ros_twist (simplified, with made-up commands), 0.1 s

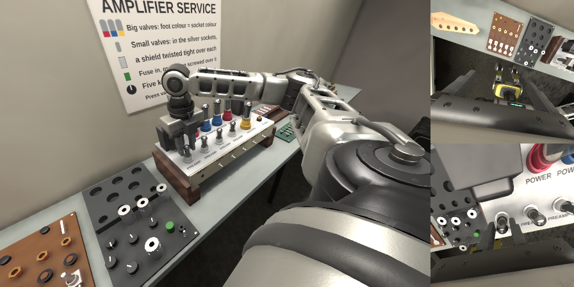R 428 -298 169, 1 0 -100, -11 -99 0, 31. L 373 155 578, 0 0 -100, 0 -100 0, 110. Base. Head -48 38. Camera 98 -64 497, 53 -59 -61, -74 -67 0

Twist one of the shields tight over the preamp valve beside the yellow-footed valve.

right_twist: {linear: {x: -0.001, y: 0.000, z: 0.090}, angular: {x: 0.00, y: 0.00, z: 0.00}}
right_gripper: {position: 0.031}
left_twist: {linear: {x: 0.000, y: 0.000, z: 0.000}, angular: {x: 0.00, y: 0.00, z: 0.00}}
left_gripper: {position: 0.110}
cmd_vel: {linear: {x: 0.000, y: 0.000}, angular: {z: 0.00}}
head: {pan: 0.00, tilt: 0.00}
